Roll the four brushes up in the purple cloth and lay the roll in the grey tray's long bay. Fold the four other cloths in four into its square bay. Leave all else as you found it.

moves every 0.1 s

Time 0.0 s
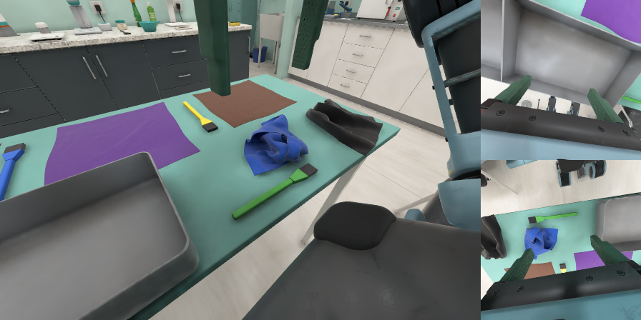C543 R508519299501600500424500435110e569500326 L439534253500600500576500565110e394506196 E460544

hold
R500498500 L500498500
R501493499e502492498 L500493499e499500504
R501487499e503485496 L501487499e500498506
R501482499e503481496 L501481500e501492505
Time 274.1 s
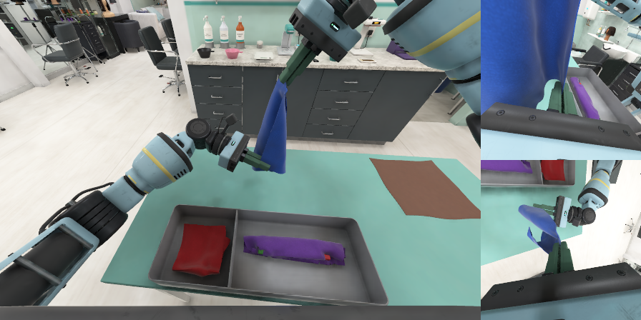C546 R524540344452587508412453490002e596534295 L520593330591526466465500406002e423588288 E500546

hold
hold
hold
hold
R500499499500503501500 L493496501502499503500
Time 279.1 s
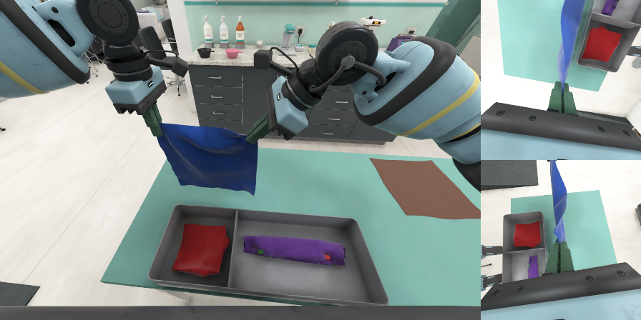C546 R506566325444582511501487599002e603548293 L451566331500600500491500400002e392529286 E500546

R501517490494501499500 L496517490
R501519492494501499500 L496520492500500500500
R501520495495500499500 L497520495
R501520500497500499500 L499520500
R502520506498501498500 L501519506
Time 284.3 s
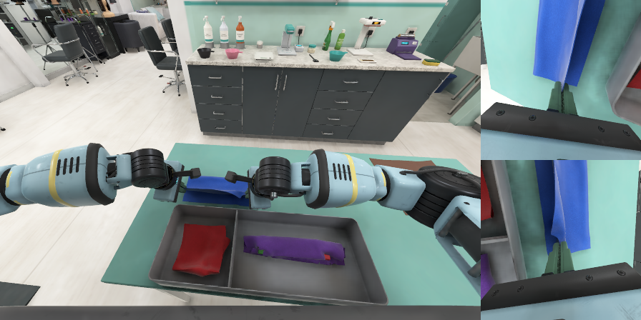C546 R508626328479591536495463593002e594571293 L450626333504593537491538408002e381559277 E500546

hold
hold
R500498499502501499500 L499498499502499500500
R500497497503501499510 L499496497504499500510
R499496495504500500505 L499496495505500500505
R499496496504500500510 L499496495504500500512
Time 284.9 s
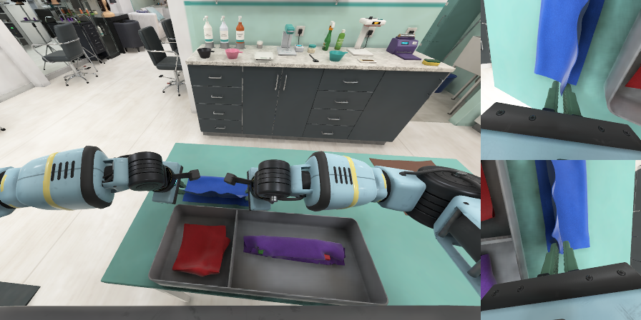C546 R508625327479590539495459591005e594571293 L450625332504591542492542410011e380559276 E500546

R499498497 L500497497503500500500
R500499499501500499500
hold
R500500500500500500511 L499501500500500500510
hold
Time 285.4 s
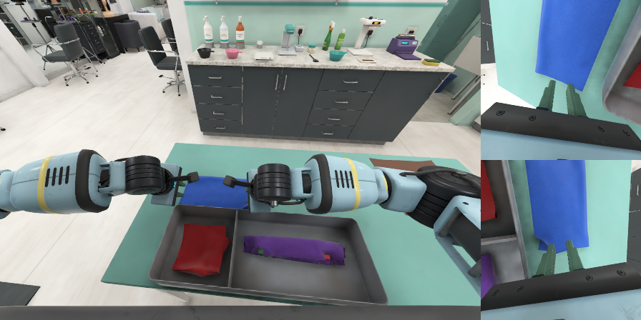C546 R507624326480589541495457590026e594571293 L450624332504590544492544411026e379559275 E500546

R500499499500500500503 L500499499499500500504
R501495497499501501500 L499494497498500500500
R502490495497501501500 L498489496497500500500
R503486495495501501500 L498486496496500500500
R503485496495502500503 L498486496495500501503
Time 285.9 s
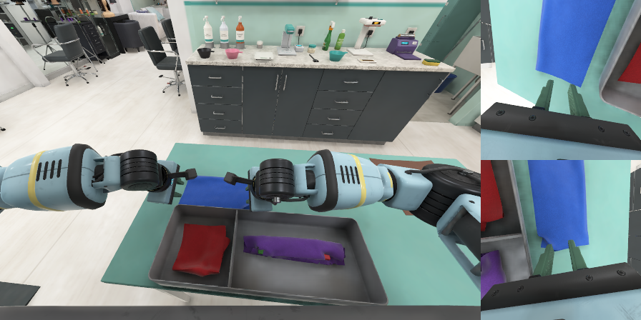C546 R508620324479590538496461592029e595569293 L449620330504591540492541409030e378557275 E500546

R502486498494503500500 L499486498494500500500
R500485499493504500500 L501486500494501500500e502488504
R499486500494505500500 L502487501494501500500
R499488500494506499503 L502489502494500500503
R499491500495505499500 L502491503494500499500
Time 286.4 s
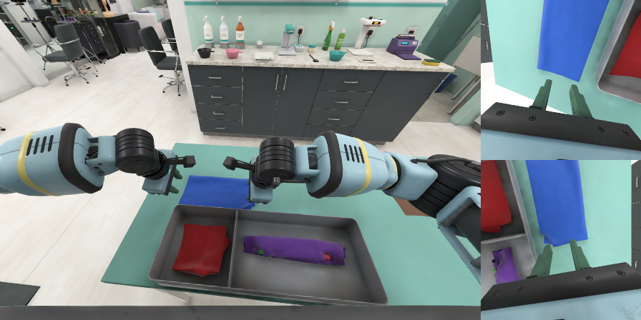C546 R508613323483594529504471596035e593565295 L449613330504595530491530405036e379552277 E500546

R498492501496505499500 L503493502495501499500
R498495501497504499500 L503495502496501499500
R499497500498502499500 L502496502
R500499500499501500500 L500498501499500500500
hold
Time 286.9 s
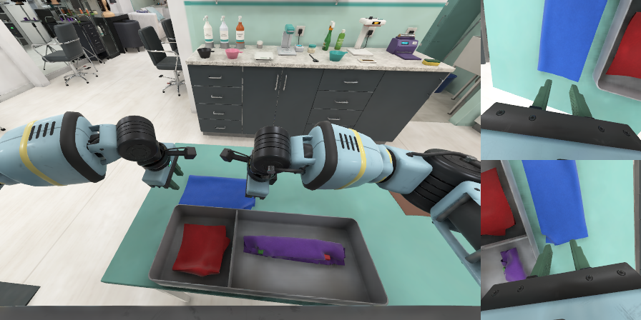C546 R508611324486596525509476597035e591564296 L450611331506597524491525404036e381551279 E500546

hold
hold
R498500498498504500500 L503500506499503500500
R495500496497508500503 L505501511498508500500
R493501494496512501500e490499504 L508501517496512500500
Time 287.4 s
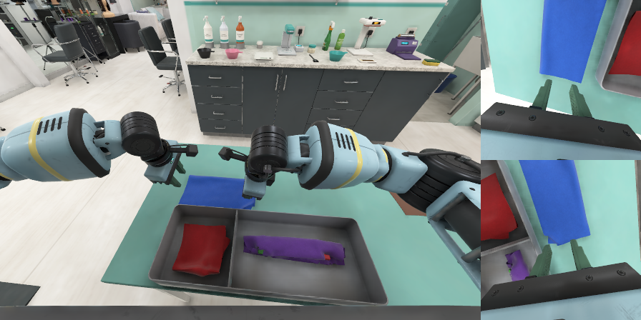C546 R506611322487596524517479596038e589564297 L452611334507597521483522404036e383551280 E500546

R491501492496514502500 L509501520496515500503
R491502493495516501500 L511501521496516500500
R491502493495516501500 L511502520496516500500
R490503494496516501500 L511502518496517500500
R490503495496516502500 L511502517496517500500e521499513
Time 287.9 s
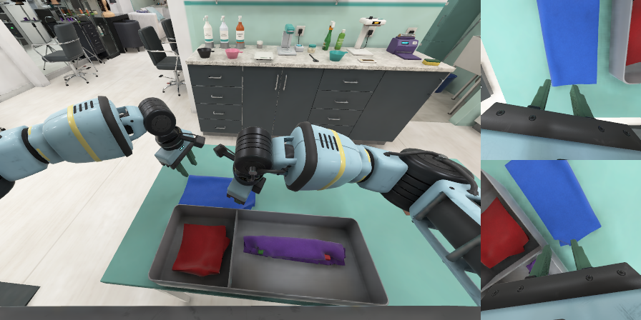C546 R501612319491598519545487588038e582565298 L457612345512599510455514412039e392552287 E500546

R490503496496516502500 L511503515496516500500e522499513
R491503497497516501500 L511503513496516500500
R491504498497517501500 L511504510496517500500
R490504499498517502503 L511503508497517500500
R490504499499516501500 L511504505497517500500
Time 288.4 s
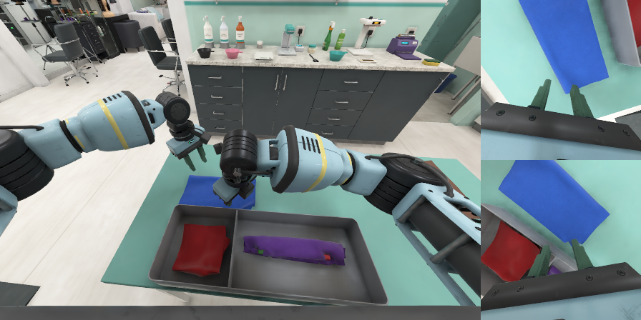C546 R496614317494599516570493571041e575569299 L463614350513599498430508429039e404553294 E500546

R490504499499516501500 L511505502497516500500
R490504500499516501500 L511505501497516500500
R490506502500517501500 L511506500497517500500
R490507503500517501500 L511506499497517501500
R491508504500517501500 L511508498498516501500
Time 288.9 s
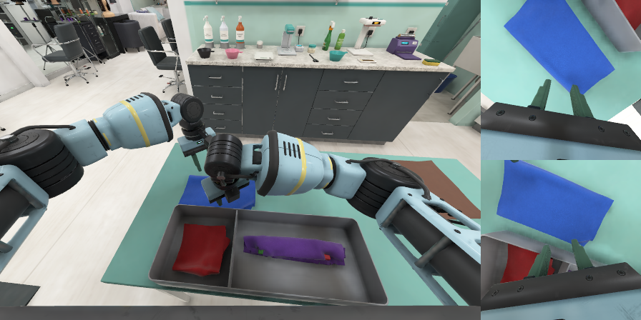C546 R491617318498599517589494545041e568571299 L469617350511599488411504454039e414555297 E500546

R490508505500516501500 L511509498498516501500e519501505
R490509506500516502500 L511510499498517501500
R490511507500516502500 L512510499498517501500
R490512509500517502500 L512512498497517501500
R490511510500517501500 L512512498498516501500
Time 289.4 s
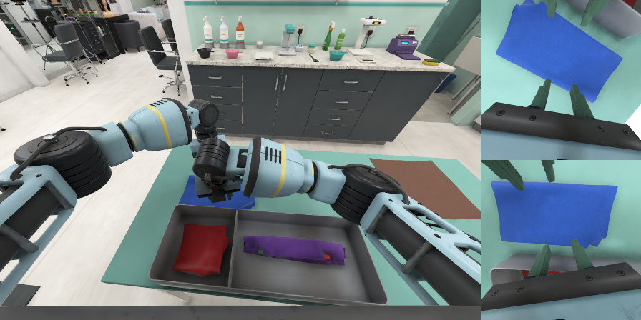C546 R486622322500599517599497516041e561575297 L475623350504598481401501484039e425557299 E500546

R490511510500516501500 L511512498498516501500
R491512509501515502500 L510512498498515501500
R492511508501513502500 L510511499499513500500
R495508507501510501500 L508508499500510500500
R496505505500506501500 L505505499500507500500
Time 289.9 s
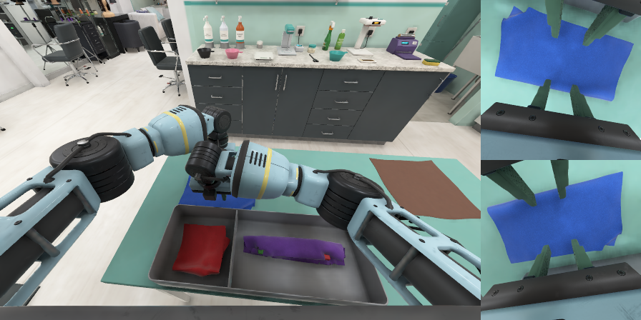C546 R482628326502598517600499492041e554578296 L480628349498598478400500507039e435560300 E500546

R498503503500503500500
R499501501500501500500
L500500500
hold
L500501500
R501504500 L500504500499500501500
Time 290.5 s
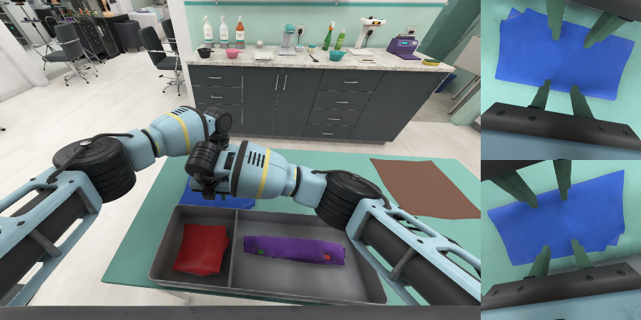C546 R481628327502598517600499490041e553578296 L481629349498598478400500509039e436561300 E500546

R502508500 L501508499
R503510500 L502511498499501500500
R502509500 L500510499499501500500
R501506500 L500506500499500500500
hold
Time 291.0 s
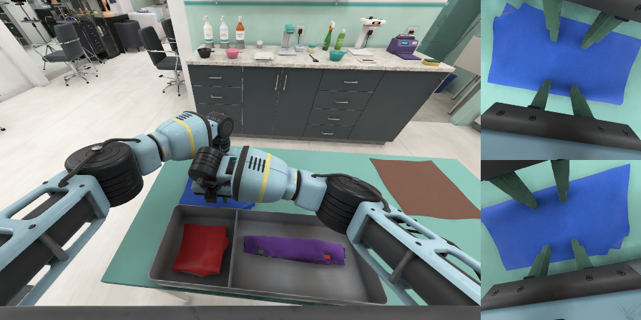C546 R482632327502599517600499490041e554580295 L481633348497597476400500510039e439563299 E500546

hold
hold
R500501500 L500501500
R500503500 L500502499
R500504500 L500503499
R500503500 L500504499
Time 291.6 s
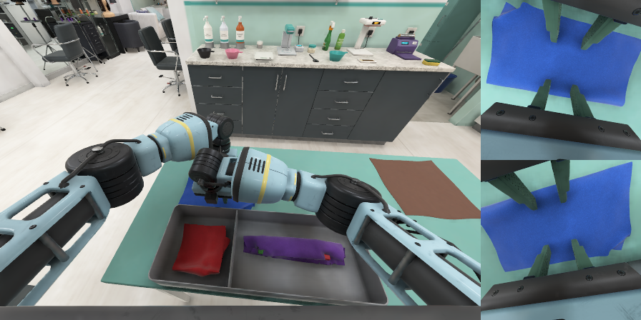C546 R482634327502599517600499490041e554580295 L481634348497597476400500510039e439564299 E500546

R500503501 L500504499
R500504501500500500497 L500505499
R500504501500500500509
hold
hold
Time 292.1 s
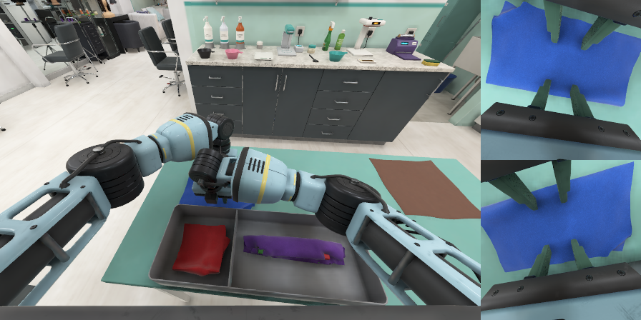C546 R482634327502598517600499491040e553580295 L481634348497597476400499510039e439564300 E500546

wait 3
R501504501500500500496 L500504499499500500497
hold
R501504501500500500494 L500504499499500500494
hold
R500503500500500500497 L499504500500500500497
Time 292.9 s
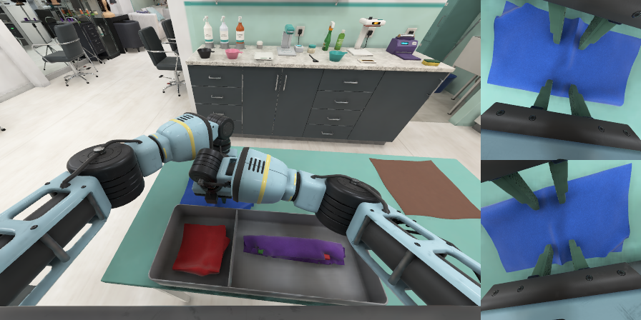C546 R482634327502598517600499491032e554580295 L481634348497597476400499510033e440564300 E500546

hold
hold
R500504501
R500504501500500500497 L499503500499500500497
L499504500499500500497
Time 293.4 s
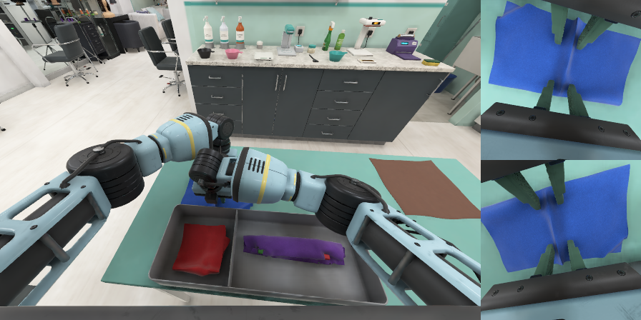C546 R482634327502598517600499491027e553580295 L481634348497597476400499510027e440564300 E500546

L500504500500500500497
hold
R501504500500500500496 L500504499500500500497
hold
R500504500500500500497
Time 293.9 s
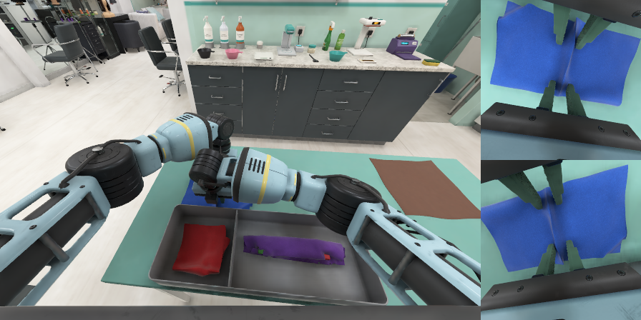C546 R482634327502598518600499491020e554580295 L481634348497597476400499510022e439564300 E500546

hold
R500504500500500500497 L500504500499500500496
hold
L500504500500500500497
hold
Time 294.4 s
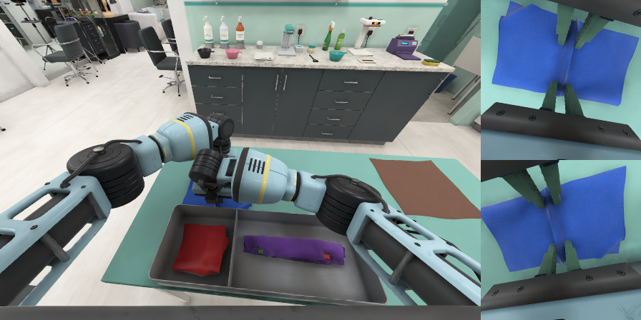C546 R482634327502598518600499491017e554580295 L481634348497597476400499510016e440564300 E500546

R501504500499501500496 L499504499500500500497
hold
hold
hold
R500504501500500499496 L499504500499500500496
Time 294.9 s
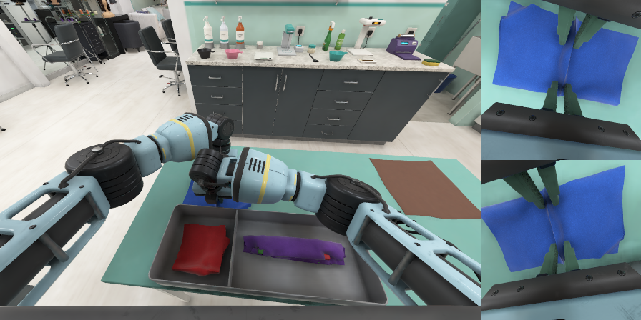C546 R482634327502598517600499490010e554580295 L481634348497597477400499510009e439564300 E500546

hold
R500504501500500500497 L500504500499500500497
hold
R501504500500500500497 L500505499500500500497
hold
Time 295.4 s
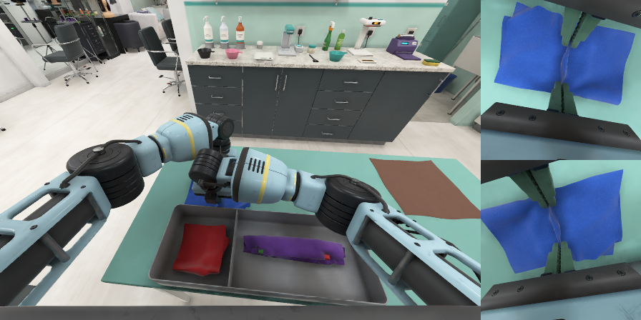C546 R482634327502598518600499490004e553580295 L481634348497597476400499510002e440564300 E500546

L500504500
hold
hold
R501504500499500500504 L500504500500500500504
hold
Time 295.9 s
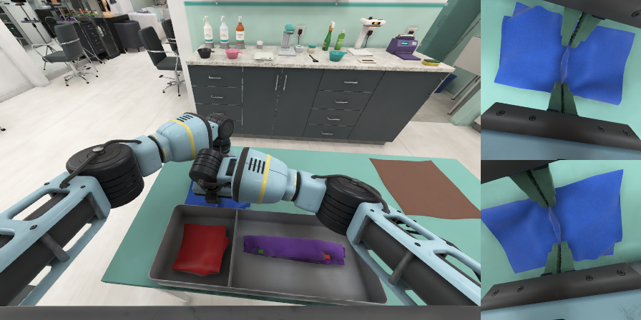C546 R482634327502598517600500490004e554580295 L481634348497597476401499510002e440564300 E500546

hold
R501505500500500499500
hold
hold
R500497500 L500497500
R500489500 L500489500499500499500
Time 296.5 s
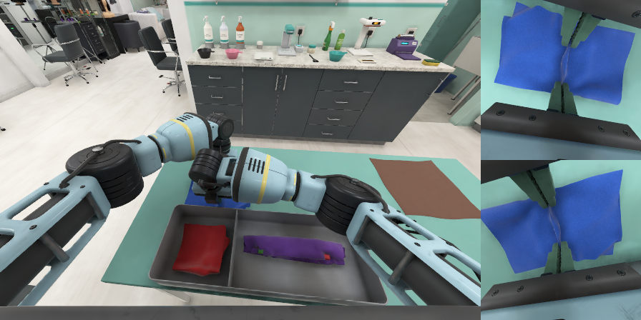C546 R482633327503598518600499490004e554580295 L481634348497597476401499510002e439564299 E500546

R499477501 L500477500
R500469500500499501500 L499470499500498499500
R501467500500495501500 L497467499500494500500
R503469501500491500500 L496469499499491500500
R504471501500487499500 L495471500499487500500
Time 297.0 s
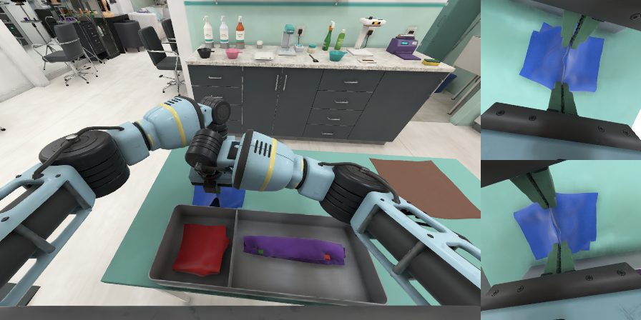C546 R482618328500598518600500497004e555573298 L480618348500597476400500502002e433557300 E500546

R504474500500484499500 L494474500499485500500
R504478501500484500500 L492478500500484500500e484487500
R504482501500484500500 L493482499500484500500
R504486501500484500500 L493486499499484500500
R503489500500483500500 L493489498499483500500
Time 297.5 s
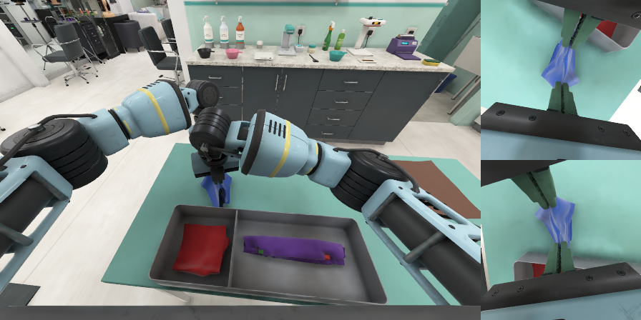C546 R485607328496598518596499527004e560567300 L477607348507597476404500473002e425552300 E500546

R504491501500483500500 L493490497500483500500
R504491501500484500500 L493491495500484500500
R503492501500484500500 L494492494499484500500
R503493501500484500500 L494493494499484500500
R503495500500484500500 L494495494500484500500
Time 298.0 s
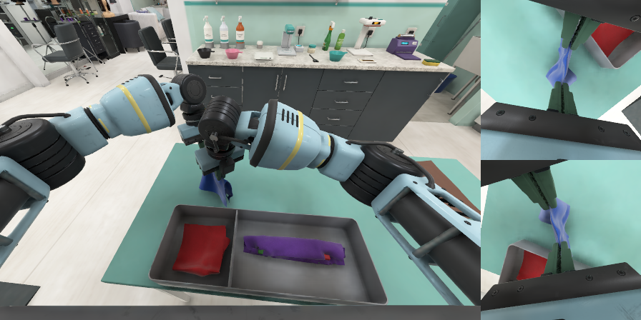C546 R486602329490598515584500555004e564564301 L473602345514597479416500445002e415551298 E500546

R503495500500483500500 L494496493500484500500e480497494
R502497500500483500500 L494497492499484500500e481497494
R502498500500484500500 L494498492499484500500e483499494
R501499500500484499500 L496499492500484500500
R501500500501484499500 L496500492500484500500
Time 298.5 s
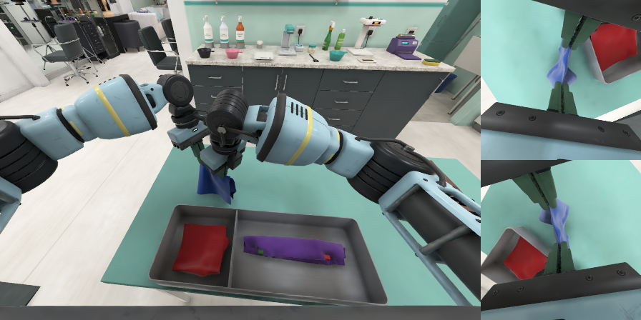C546 R488600329486598512563499578004e567562301 L470600341519597485437500423002e405550294 E500546

R500501499501484500500 L496501491500483499500
R500501499500484500500 L495501491500483499500
R501501499500483500500 L496501490500484500500
R501501498501484499500 L497501489501484500500
R500502498502484499500 L497502488501484500500
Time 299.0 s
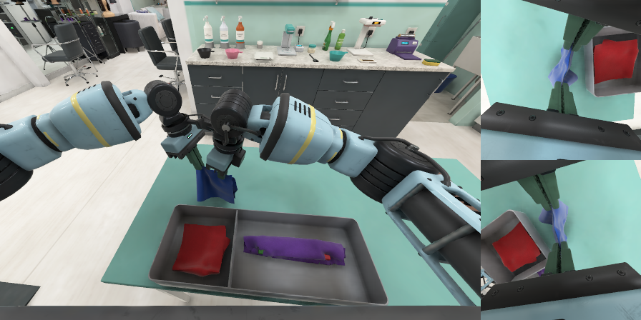C546 R488601328484598508537498593004e568562301 L468601336523597493463502407002e397551290 E500546

R500502498501484500500 L496502487501484499500e484498491
R500502499501485500500 L497503488500486499500
R500502499501487500500 L498502490500488500500
R500502499501491500500 L499502492500490500500
R500502499500494500500 L498502494501493500500
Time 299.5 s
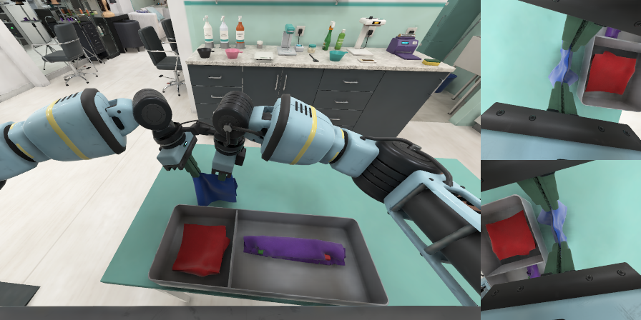C546 R488602327482598506513496599004e569562301 L467602330525597500488503401002e390551286 E500546

hold
R500501500500499499500 L500500499500499500500
hold
R500500500
hold
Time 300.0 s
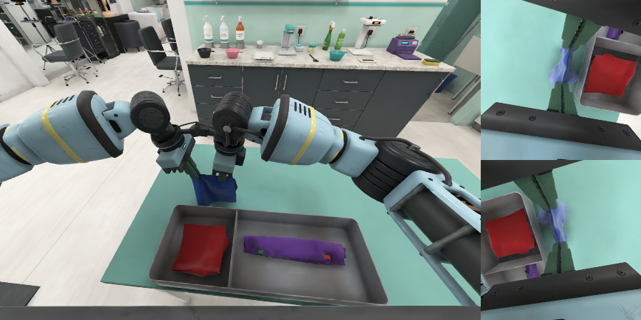C546 R488602327483598505510496599004e569562301 L467602329525597501491504401002e389551285 E500546

hold
hold
hold
hold
hold
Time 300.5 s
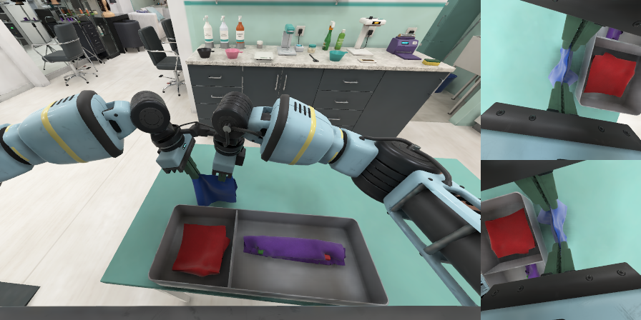C546 R488602327483598505510496599004e569562301 L467602329525597501491504401002e389551285 E500546

hold
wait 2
R497501497500499501500 L497501497
R494502493 L494502494
R491503488 L491504490
R490504484 L491504486
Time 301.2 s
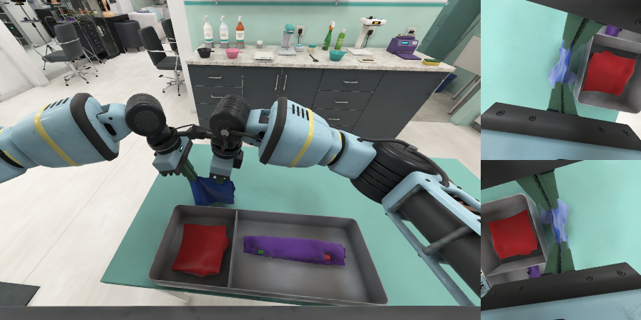C546 R486603324482598505509496599004e568562301 L465603327525597501491504401002e387551283 E500546

R492505482 L492505483
R495505481 L495506481
R496505481 L496506481
R497506481 L497506481
R497506481 L497506481
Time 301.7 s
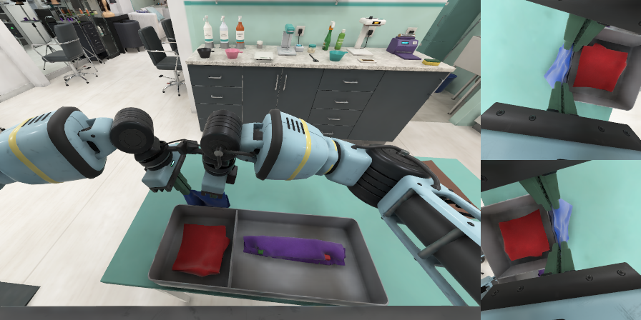C546 R483605314482598506509496599004e567565300 L462606317525597501491504401002e381553278 E500546

R498506481 L497506481e493499493
R498506481 L498506481
R498506481 L498506480
R498505481 L498506480
R498505480 L498506481
